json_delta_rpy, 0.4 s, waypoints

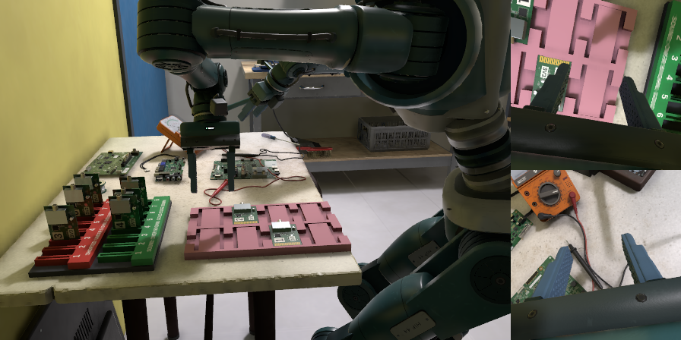R 532 -242 842, 68 -12 -72, -19 -98 -2, 58. L 382 211 808, -22 38 -90, 86 50 0, 59. Base. Camera -43 876 1116, 42 -84 -33, -90 -44 -2

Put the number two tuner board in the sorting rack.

{"right": {"position": {"x": 0.1, "y": -0.1, "z": -0.3}, "rotation": {"roll": 0.1, "pitch": 0.1, "yaw": 0.1}}, "left": {"position": {"x": -39.7, "y": -51.3, "z": -38.7}, "rotation": {"roll": 13.8, "pitch": 8.0, "yaw": 0.9}}, "base": {"forward": 0.0, "left": -0.2, "turn_left": 0.0}}
